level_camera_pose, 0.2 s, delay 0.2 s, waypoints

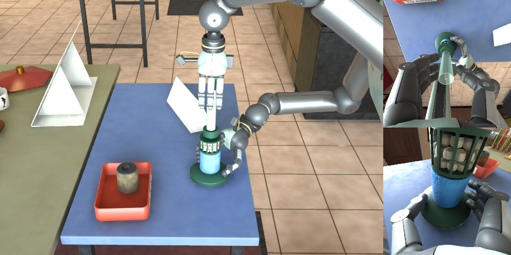R 64 784 1069, -64 30 -71, -77 -19 61, 81, tips 0 -50 145, 23 49 147, 0 49 147, -23 49 146. L 53 562 1060, -1 100 1, 11 -1 99, 35, tips 0 27 145, 23 -23 147, 0 -25 147, -23 -24 147. Base. Camera 822, 0 52 85, 100 0 0
R516696517436530429423481561081t500500500i500500500m500500500r500500500 L513641515499600501511499599035t500500500i500500500m500500500r500500500 B500500500

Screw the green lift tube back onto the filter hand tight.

R516698517437531429423481561083t500498499r500497500 L513641515499600500430499571033t500499500m500501500r500499500
